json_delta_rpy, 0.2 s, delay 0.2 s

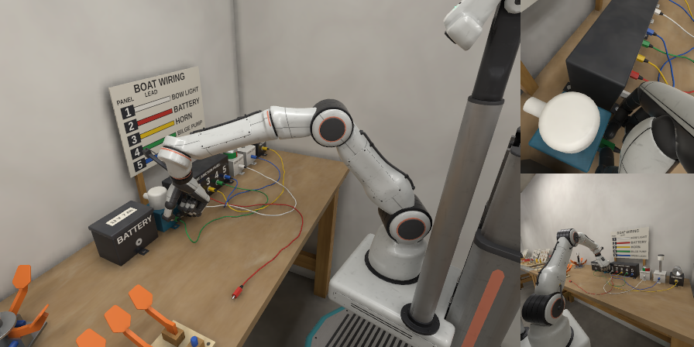R 671 351 849, 20 41 -89, 19 -91 -38, 6, tips 22 47 154, 26 83 157, 9 64 89, -14 61 80, -32 59 72. Base. Camera -109 814 1459, 58 -67 -46, -77 -64 -3

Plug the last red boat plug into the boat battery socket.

{"arm": {"position": {"x": -9.6, "y": -5.5, "z": 12.5}, "grip": 0.11, "thumb": {"thumb_x": -0.5, "thumb_y": -7.2, "thumb_z": 0.0}, "index": {"index_x": -1.5, "index_y": 7.1, "index_z": -0.4}, "middle": {"middle_x": -1.0, "middle_y": 0.8, "middle_z": 4.6}, "ring": {"ring_x": 0.1, "ring_y": -3.4, "ring_z": 4.2}, "little": {"little_x": 0.1, "little_y": -1.6, "little_z": 4.7}}}
